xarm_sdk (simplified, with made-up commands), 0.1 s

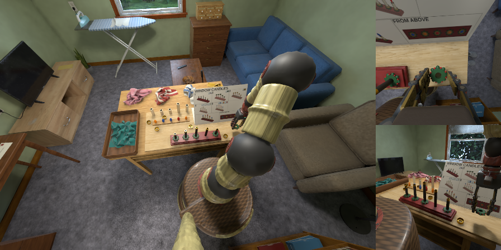R 309 -403 100, 0 -1 -100, -34 -94 1, 51. Camera 35 155 926, 46 -23 -86, -45 -89 0
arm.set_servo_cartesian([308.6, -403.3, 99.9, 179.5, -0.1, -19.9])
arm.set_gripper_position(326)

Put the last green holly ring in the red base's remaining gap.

arm.set_servo_cartesian([324.1, -363.4, 134.8, 180.0, 0.2, -19.8])
arm.set_gripper_position(267)
